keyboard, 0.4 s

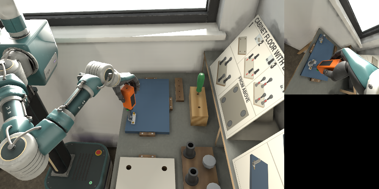R -99 650 660, 25 97 -8, 29 0 96, 34, tips 25 22 124, 20 72 126, 3 69 125, -13 65 121, -28 68 110. Base. Camera 851, -4 70 71, 100 6 0

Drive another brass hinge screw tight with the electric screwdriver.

> r2 x14 thumb -2 0 0 ring 1 0 1
